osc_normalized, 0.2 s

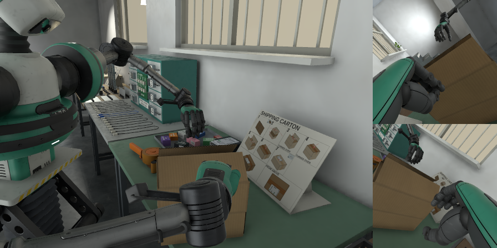R 496 -91 267, 2 53 -85, 8 84 53, 45, tips 15 17 124, 21 75 125, 4 79 125, -12 85 122, -28 90 109. L 393 322 244, 22 -52 -82, -33 76 -57, 0, tips 14 -46 119, 25 -50 126, 4 -49 125, -12 -51 122, -28 -53 109. Base. Camera 519 -542 574, -15 94 -31, 99 16 1

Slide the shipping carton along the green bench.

[0.010, 0.146, -0.068, 0.028, -0.015, 0.224, 0.20, 0.000, 0.007, 0.000, 0.000, -0.016, 0.000, 0.000, -0.020, 0.000, 0.000, -0.020, 0.000, 0.000, 0.000, 0.000, -0.027, -0.024, -0.169, -0.016, -0.011, -0.095, 1.00, 0.000, 0.000, 0.000, 0.000, 0.000, 0.000, 0.000, 0.000, 0.000, 0.000, 0.000, 0.000, 0.000, 0.000, 0.000, 0.000, 0.000, 0.000]
